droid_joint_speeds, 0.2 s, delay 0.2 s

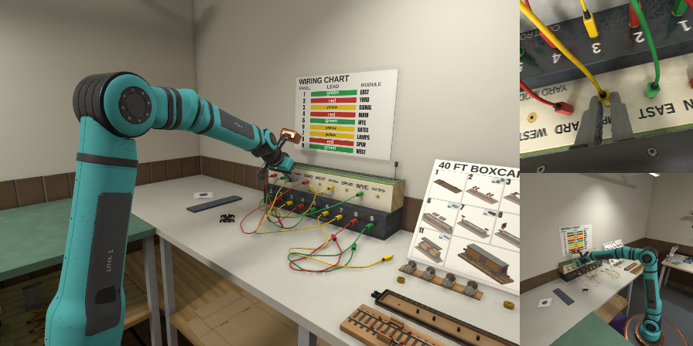R joints 19 8 100 -23 27 31, 829 -310 141, 61 -41 -68, 55 84 0, 11. Camera -335 -447 417, 95 22 -21, 22 -97 0

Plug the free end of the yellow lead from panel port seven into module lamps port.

[0.00, 0.04, -0.05, 0.01, 0.01, -0.01, 1.00]
